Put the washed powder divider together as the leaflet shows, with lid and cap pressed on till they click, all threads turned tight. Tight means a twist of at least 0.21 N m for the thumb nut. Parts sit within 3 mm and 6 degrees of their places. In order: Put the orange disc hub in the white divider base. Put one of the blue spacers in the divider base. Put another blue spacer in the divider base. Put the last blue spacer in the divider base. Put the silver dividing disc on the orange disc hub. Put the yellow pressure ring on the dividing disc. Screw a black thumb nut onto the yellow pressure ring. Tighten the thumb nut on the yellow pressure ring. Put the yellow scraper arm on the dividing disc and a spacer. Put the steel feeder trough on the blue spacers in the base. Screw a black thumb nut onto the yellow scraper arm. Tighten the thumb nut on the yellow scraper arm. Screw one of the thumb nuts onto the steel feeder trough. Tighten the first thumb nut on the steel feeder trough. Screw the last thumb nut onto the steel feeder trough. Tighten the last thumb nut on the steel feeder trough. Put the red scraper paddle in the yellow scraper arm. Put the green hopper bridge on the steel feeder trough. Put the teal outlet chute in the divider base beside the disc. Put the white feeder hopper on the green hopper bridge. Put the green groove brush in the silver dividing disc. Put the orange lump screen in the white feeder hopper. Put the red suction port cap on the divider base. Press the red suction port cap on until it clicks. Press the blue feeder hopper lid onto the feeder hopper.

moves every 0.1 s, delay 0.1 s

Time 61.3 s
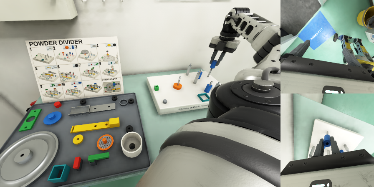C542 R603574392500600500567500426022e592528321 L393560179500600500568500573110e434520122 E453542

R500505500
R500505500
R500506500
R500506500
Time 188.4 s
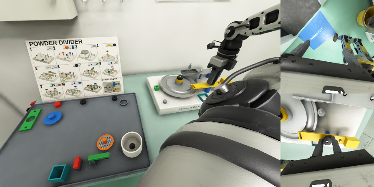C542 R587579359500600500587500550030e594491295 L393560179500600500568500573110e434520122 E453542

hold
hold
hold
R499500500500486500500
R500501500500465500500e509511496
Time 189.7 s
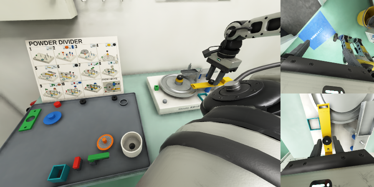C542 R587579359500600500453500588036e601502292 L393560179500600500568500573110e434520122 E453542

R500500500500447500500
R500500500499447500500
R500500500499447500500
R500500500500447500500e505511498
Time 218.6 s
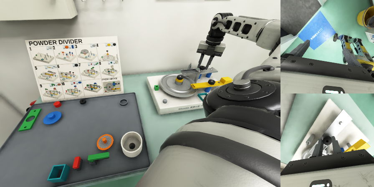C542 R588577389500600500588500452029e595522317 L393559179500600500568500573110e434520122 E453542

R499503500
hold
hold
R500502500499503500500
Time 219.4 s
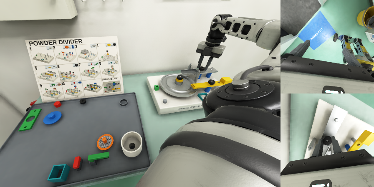C542 R588578389500600500558500419029e595521317 L393559179500600500568500573110e434520122 E453542

R500501500500547500500
R500501500500547500500
R500501500500544500500
R500501500500533500500
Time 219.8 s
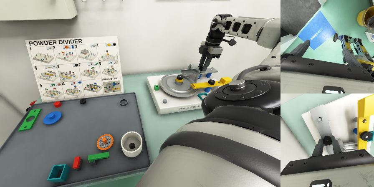C542 R588578389500600500493500400029e594520317 L393559179500600500568500573110e434520122 E453542

R500501500500521500500
R500501500500516500500
R500501500500515500500
R500501500500515500500
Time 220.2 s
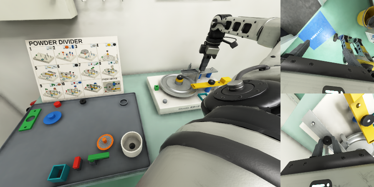C542 R588578389500600500465500406029e594520317 L393559179500600500568500573110e434520122 E453542

R500501500500515500500
R500501500500519500500
R500501500500531500500
R500501500500542500500
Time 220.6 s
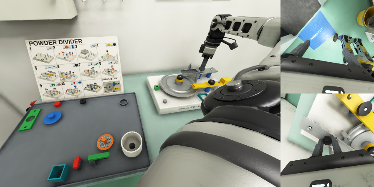C542 R587578389500600500436500423029e594519317 L393559179500600500568500573110e434520122 E453542

R500501500500546500500
R500501500500546500500
R500501500500547500500
R500501500500547500500
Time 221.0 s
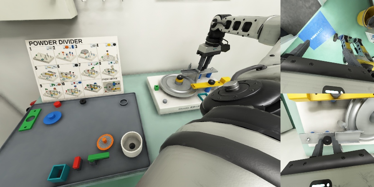C542 R587578389500600500402500482029e594518318 L393559179500600500568500573110e434520122 E453542

R500501501500542500500
R500501501500530500500
R500501500500519500500
R500501500500515500500
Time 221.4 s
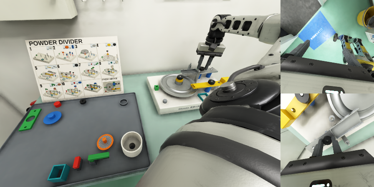C542 R587578389500600500405500530029e593517318 L393559179500600500568500573110e434520122 E453542

R500501500500515500500
R500501500500516500500
R500501501500516500500
R500501500500521500500
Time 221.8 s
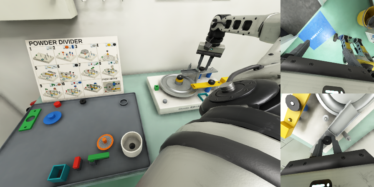C542 R587578389500600500414500551029e593516318 L393559179500600500568500573110e434520122 E453542

R500501500500533500500
R500502500500543500500
R500502500500546500500
R500502500500546500500
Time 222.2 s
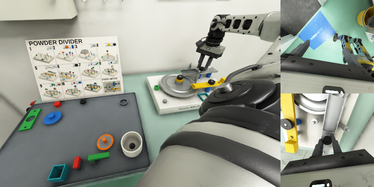C542 R587578389500600500457500590029e593515318 L393559179500600500568500573110e434520122 E453542

R500502500500547500500
R500502500500547500500
R500501500500539500500
R500501500500527500500
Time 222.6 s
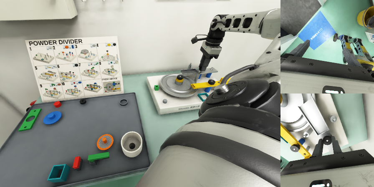C542 R587578389500600500522500598029e592513318 L393559179500600500568500573110e434520122 E453542

R500501500500519500500
R500502500500516500500
R501501500500515500500
R501501500500515500500
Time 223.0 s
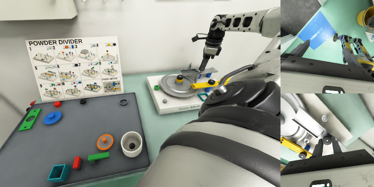C542 R587578389500600500547500589029e592512318 L393559179500600500568500573110e434520122 E453542

R500501500500515499500
R500501500500515499500
R500501500500515500500
R500501500500515500500
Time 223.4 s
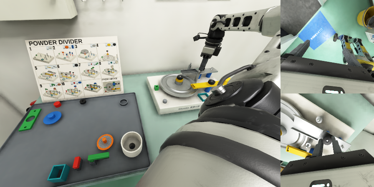C542 R587578389500600500566500575029e591511318 L393559179500600500568500573110e434520122 E453542

R500501500500515500500
R500501500500515500500
R500501500500515500500
R500501500500515500500
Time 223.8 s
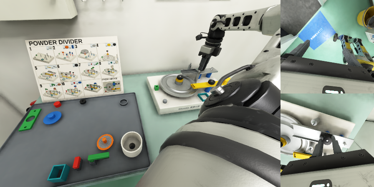C542 R587578389500600500581500558029e591510318 L393559179500600500568500573110e434520122 E453542

R500500500500511500500
hold
hold
R500500500500500500510
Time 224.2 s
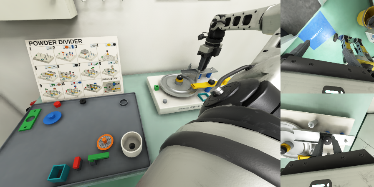C542 R587578389500600500587500550029e590510318 L393559179500600500568500573110e434520122 E453542

R500500500500500500508
R500500500500499500500
R500501500500484500500
R500500500500463500500
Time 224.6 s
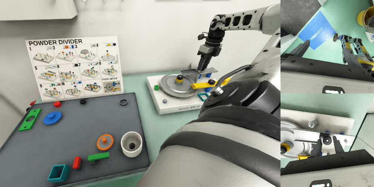C542 R587578389500600500581500558037e591510318 L393559179500600500568500573110e434520122 E453542

R500500500500451500500
R500500500500449500500
R500500500500448500500
R500500500500448500500
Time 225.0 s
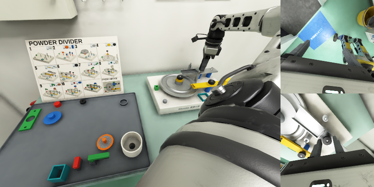C542 R587578389500600500519500598037e591512318 L393559179500600500568500573110e434520122 E453542

R501500500500448500500
R500500500500448500500
R500500500500448500500e503506499
R500500500500448500500
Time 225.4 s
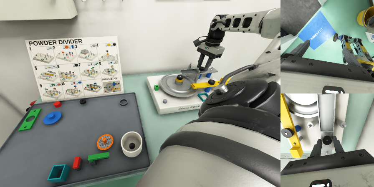C542 R587578389500600500444500583037e592514318 L393559179500600500568500573110e434520122 E453542

R500500500500448500500
R500500500500448500500
R500500500500448500500
R500500500500448500500
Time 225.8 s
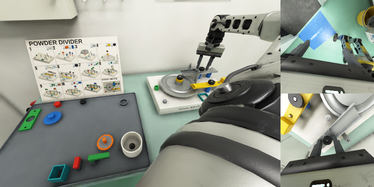C542 R587579389500600500402500519037e593515318 L393560179500600500568500573110e434520122 E453542

R500500500500448500500
R500500500500448500500e502506500
R500500500500448500500
R500500500500448500500
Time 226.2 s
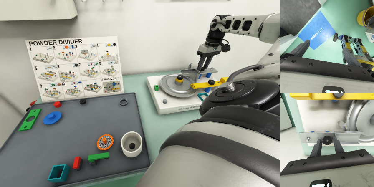C542 R587578389500600500417500444037e594517317 L393560179500600500568500573110e434520122 E453542

R500501500500447500500
R500500500500447500500
R500500500500448500500
R500500500499448500500
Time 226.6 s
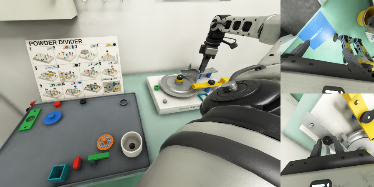C542 R588579389500600500482500402037e594517317 L393560179500600500568500573110e434520122 E453542

R500500500499448500500
R500500500500448500500
R500500500500448500500e502505498
R500499500500448500500
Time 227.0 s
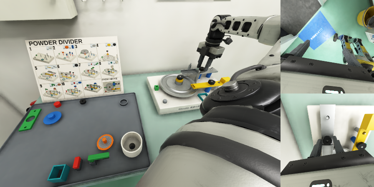C542 R587579389500600500557500418037e594519317 L393560179500600500568500573110e434520122 E453542

R500500500500448500500
R500500500500449500500
R500500500500464500500
R500500500500484500500
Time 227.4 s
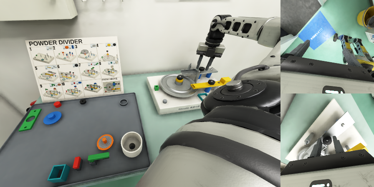C542 R587579389500600500596500473037e594519317 L393560179500600500568500573110e434520122 E453542

hold
R500500500500500500479
hold
hold
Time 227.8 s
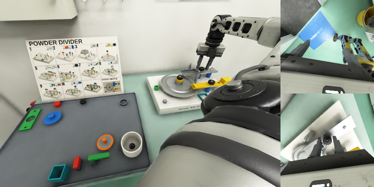C542 R587579389500600500597500476029e594519317 L393560179500600500568500573110e434520122 E453542

hold
R500500500500501500500
R500500500500516500500
R500500500500537500500
R500500500500550500500
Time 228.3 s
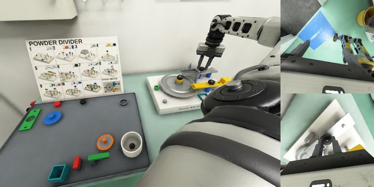C542 R587579389500600500587500451029e594519317 L393560179500600500568500573110e434520122 E453542

R500500500500553500500
R500500500500553500500e500501501
R500500500500553500500
R500500500500553500500
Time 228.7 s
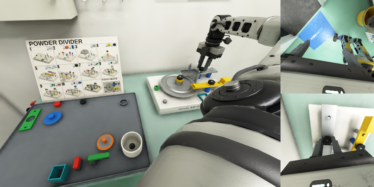C542 R587579389500600500526500403029e594519317 L393560179500600500568500573110e434520122 E453542

R500500500500552500500
R500500500500552500500
R500500500500553500500
R500500500500553500500
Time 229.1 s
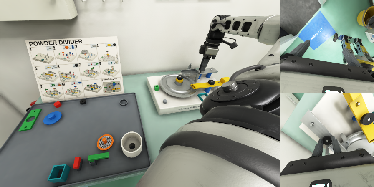C542 R587579389500600500449500414029e594517318 L393560179500600500568500573110e434520122 E453542

R500500500500553500500e500500500
R500501500500553500500
R500501500500553500500
R500501500500553500500
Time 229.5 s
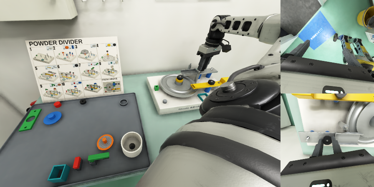C542 R587579389500600500403500476029e593516318 L393560179500600500568500573110e434520122 E453542

R500501500500553500500
R500501500500553500500
R500501500500553500500e500500500
R500501500500553500500
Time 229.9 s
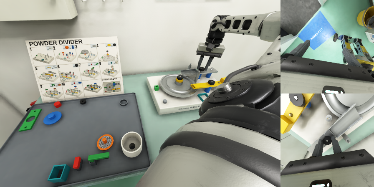C542 R587579389500600500415500553029e593515318 L393560179500600500568500573110e434520122 E453542

R500501500500552500500
R500501500500552500500
R500501500500553500500
R500501500500553500500
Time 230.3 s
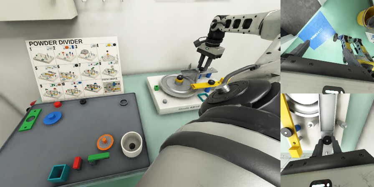C542 R587579389500600500478500598029e592513318 L393560179500600500568500573110e434520122 E453542

R500501500500553500500
R500501500500553500500e498497502
R500501500500553500500
R500501500500553500500
